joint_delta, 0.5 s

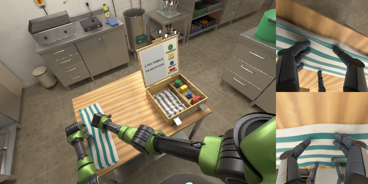R joints -32 46 32 -30 -43 -129, 694 126 24, 6 6 -100, -100 2 -6, 60, tips 0 -39 146, 12 38 147, -12 38 147. L joints 4 27 66 -1 -54 -164, 696 245 18, 1 -17 -99, 96 29 -4, 59, tips 0 38 145, 12 -38 146, -12 -37 147. Torso joints 692. Base. Camera 119 11 952, 61 -22 -76, -46 -88 -11

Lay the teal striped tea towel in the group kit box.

R500509476492512511501t500500500i500500500m500500500 L500501492500504500502t500501500i500500500m500500500 B500500500
